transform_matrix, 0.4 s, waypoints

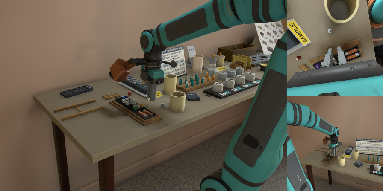R 444 124 60, -1 0 -100, -100 -9 1, 16. Camera -440 479 470, 86 -31 -39, -33 -94 3
matrix: 0.092 -0.996 -0.006 0.444 -0.996 -0.092 0.002 0.124 -0.003 0.006 -1.000 0.060; gripper: 0.016

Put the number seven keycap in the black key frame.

matrix: -0.214 -0.977 0.000 0.456 -0.977 0.214 -0.005 0.071 0.005 -0.001 -1.000 0.041; gripper: 0.023
